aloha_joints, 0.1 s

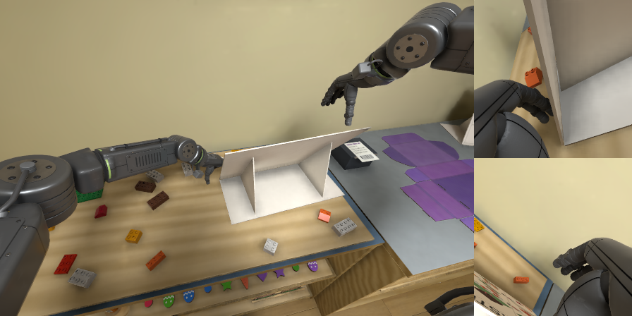R joints -10 123 18 108 103 -53 32, 503 -350 334, 0 0 -100, 100 0 0, 81, tips 13 -10 103, 18 89 104, 3 90 105, -11 90 102, -24 88 86. L joints 88 14 -110 68 109 -34 -21, 594 -39 56, 0 0 -100, -41 91 0, 64, tips 13 -1 105, 19 -78 105, 5 -78 105, -9 -34 55, -18 -33 50. Torso joints 673. Base. Head -12 43. Camera 135 -18 569, 72 -15 -68, -20 -98 0
[1.528, 0.243, -1.916, 1.180, 1.894, -0.601, -0.366, 0.79, 0.013, -0.001, 0.105, 0.019, -0.078, 0.105, 0.005, -0.078, 0.105, -0.009, -0.034, 0.055, -0.018, -0.033, 0.050, -0.177, 2.142, 0.322, 1.888, 1.806, -0.918, 0.564, 1.00, 0.013, -0.010, 0.103, 0.018, 0.089, 0.104, 0.003, 0.090, 0.105, -0.011, 0.090, 0.102, -0.024, 0.088, 0.086, 0.673, 0.000, 0.000, 0.000, -0.204, 0.743]

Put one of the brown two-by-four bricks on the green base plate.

[1.539, 0.255, -1.930, 1.219, 1.881, -0.589, -0.336, 0.79, 0.013, -0.001, 0.105, 0.020, -0.077, 0.106, 0.005, -0.078, 0.105, -0.009, -0.034, 0.055, -0.018, -0.033, 0.051, -0.177, 2.142, 0.322, 1.888, 1.805, -0.918, 0.564, 1.00, 0.013, -0.010, 0.103, 0.018, 0.089, 0.104, 0.003, 0.090, 0.105, -0.011, 0.090, 0.102, -0.024, 0.088, 0.086, 0.673, 0.000, 0.000, 0.000, -0.204, 0.743]
